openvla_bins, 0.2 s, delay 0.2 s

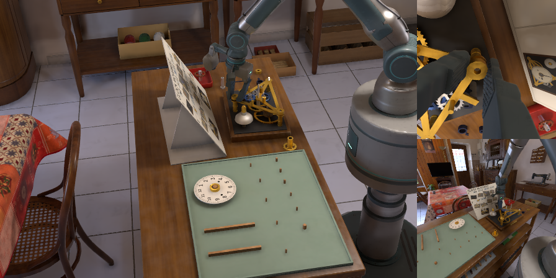R 86 -158 2068, -6 75 66, -86 -37 35, 23. Base. Camera 1242, -5 -79 -61

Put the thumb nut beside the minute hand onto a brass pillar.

129 128 128 128 152 145 1 128 128 128
